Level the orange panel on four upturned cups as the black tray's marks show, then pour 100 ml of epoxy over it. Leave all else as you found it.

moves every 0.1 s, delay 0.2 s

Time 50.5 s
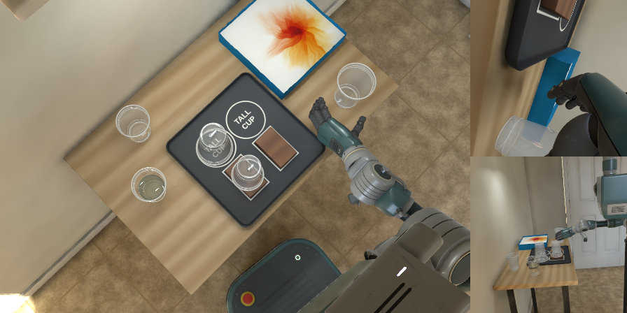C577 R570792344532545583405511530088t515495624i521599626m504598625r487599621l472598605e640759246

R508510521m500501500l500499500
R506509518m500501500
R505507514
R503504508l500501500
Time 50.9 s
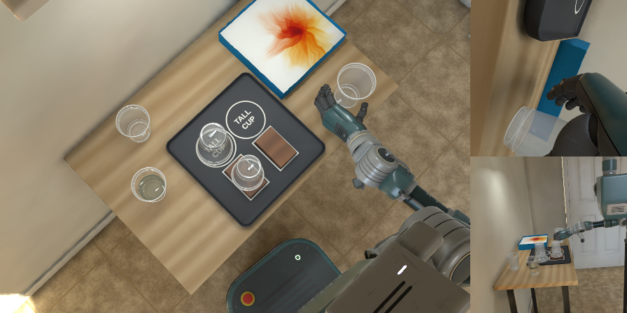C577 R573796354532545583405511530086t515497624i521598626m504598626r487599621l472597606e641759253

hold
hold
hold
hold
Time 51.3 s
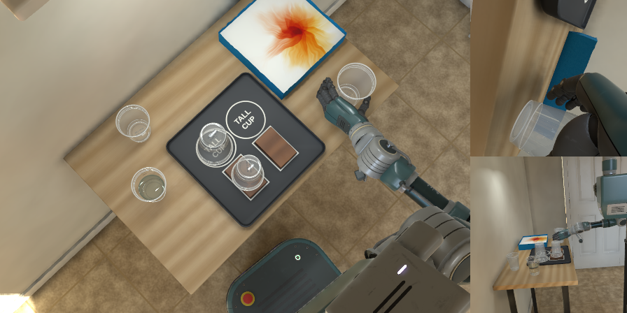C577 R575798357532545584405511530087t515496624i521598626m504598625r487599621l472599605e641759255

Rt500504500i500498500m500498500r500496500
Rt500506500i500496500m500495500r500494500l500498501
Ri500496500r500494500
Rt500505500i500496500m500495500r500494500l500497501
Rt500505500i500496500m500495500r500494500l500497502
Rt500505500i500496500m500495500r500494500
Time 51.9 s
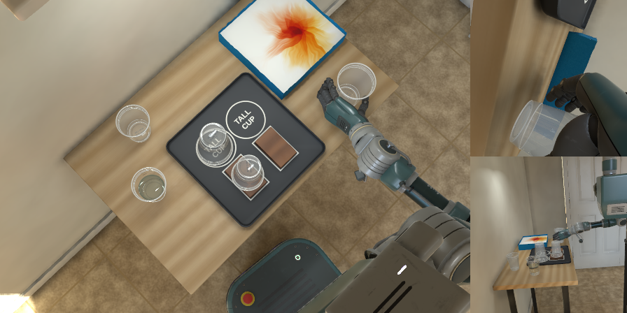C577 R575798357532545583405511530076t515502624i521593626m504593625r487592621l472596606e641759255

Rt500505500i500496500m500495500r500494500
Rt500505500i500496500m500495500r500495500l500495502
Rt500501500i500496500m500495500r500495500l500495501
Ri500496500m500495500r500500501l500495501
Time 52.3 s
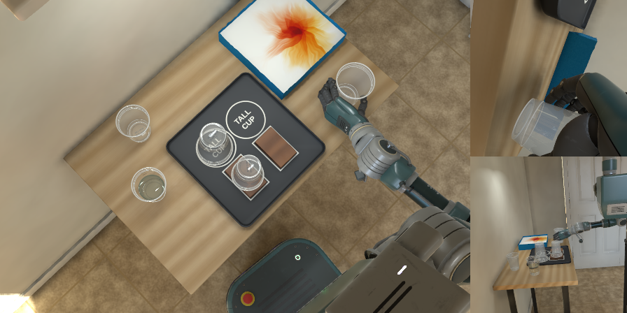C577 R575798357532545583405511530065t515507624i521588626m504587625r487585621l472592608e641759255

Ri500496500m500500499r500501500l500495500
Ri500496500m500501500l500495500
Rt500502500i500500499m500499500l500495500
Rt500506500i500499500m500498500r500499500
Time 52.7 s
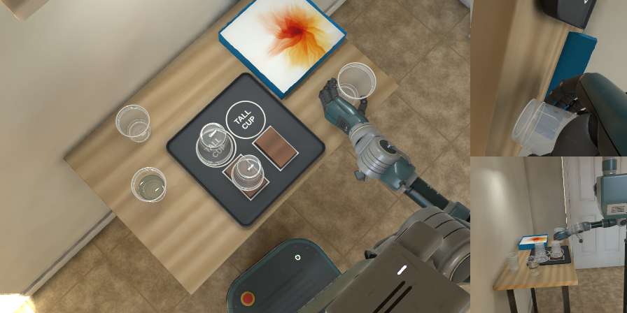C577 R575798357532545583405511530064t515506624i521584626m504585625r487585622l473585609e641759255

R499498500
R499489499i500498500m500498500l500501500
R498478499i500497500l501500500
R495464499499501503500
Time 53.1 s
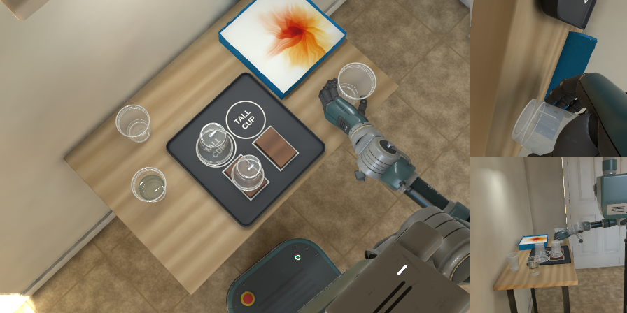C577 R575797357532545583405511530063t515507624i521585625m504584625r487584622l472582609e642758255

R490455499498502509500
R480457497497504519500l499500500
R471466496495505528500
R465478495493506533500
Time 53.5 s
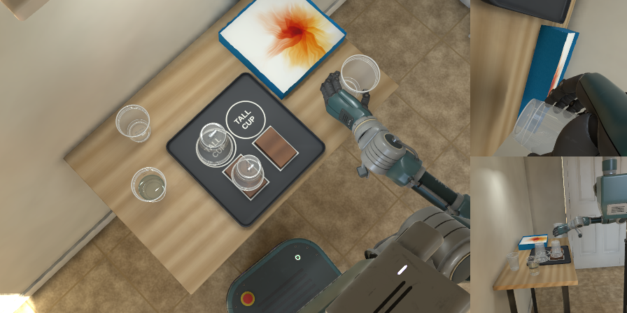C577 R570780356527552581406499533062t515507624i521584625m504584625r487584622l473583609e644756259

R464488496492505534500
R465493496490504535500
R467494496489502535500
R467495496488501534500
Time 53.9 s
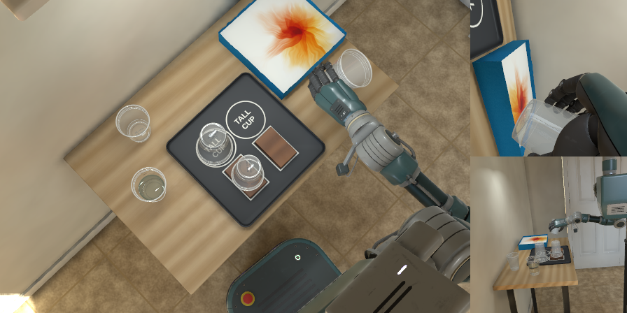C577 R555774354503569572419459542062t515507624i521584625m504584625r487584622l472583609e633766255

R467496496487501534500
R467496496486500533500
R467496496485499533500
R468496497484498532500
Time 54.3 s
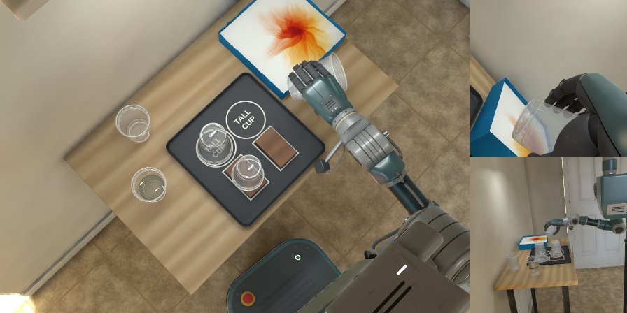C577 R541773352471575560444436552062t515507624i521584625m504584625r487584622l472583609e622772253

R468497497483497532500
R468497497483496531500
R468498496482495531500
R468498497481494530500
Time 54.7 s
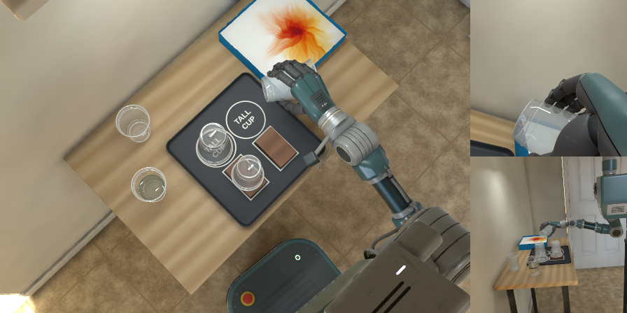C577 R525771350432562538477432570062t515507624i521584625m504584625r487584622l472583609e616775255

R468499497479493529500
R468500496478493528500
R469503495478493527500
R475513491476494523500
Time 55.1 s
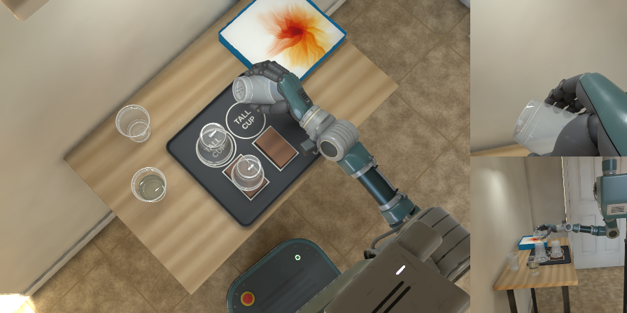C577 R510769349407535516496450587062t515507624i521584625m504584625r487584622l472583609e613776263

R484523487475496518500
R491523486480498512500
R494516489487499507500
R497508493493500504500
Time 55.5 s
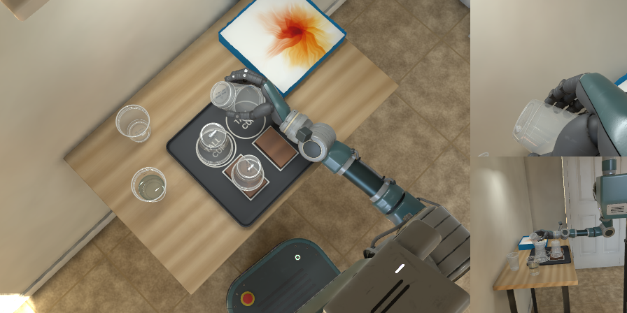C577 R502776344401510502500481598062t515507624i521584625m504584625r487584622l472583609e614775269

R499503497498500501500
hold
hold
hold
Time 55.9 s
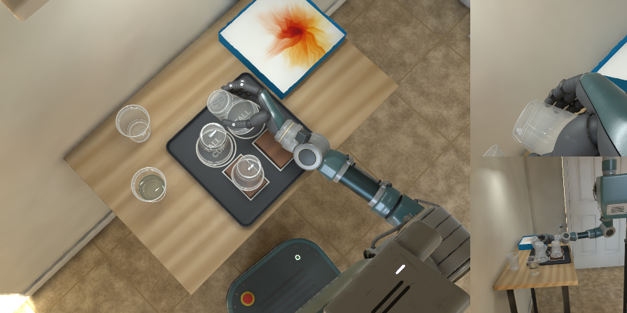C577 R501778343400507501501487599062t515507624i521584625m504584625r487584622l472583609e614775269

hold
R500498498
hold
hold
hold
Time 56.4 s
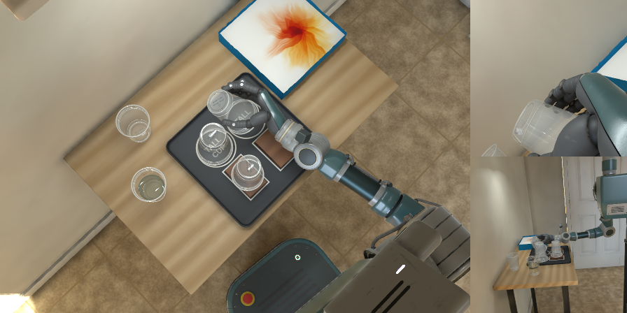C577 R501778342400507501500487599062t515507624i521584625m504584625r487584622l472583609e614775268

R501505499501500500500
R503510500503500500500
R507510500
R511507500502500500500
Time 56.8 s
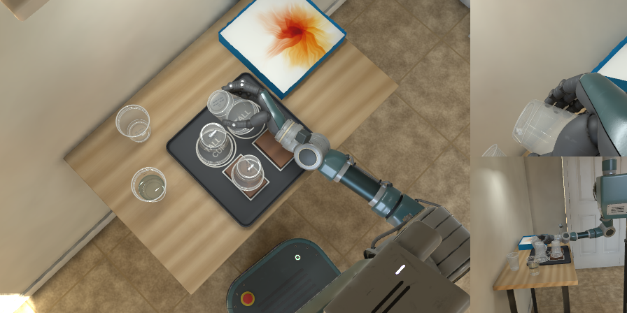C577 R502780342400507501500485599062t515507624i521584625m504584625r487584622l472583609e617774272

R513506498
R514505498
R514505498
R514505498t496505500
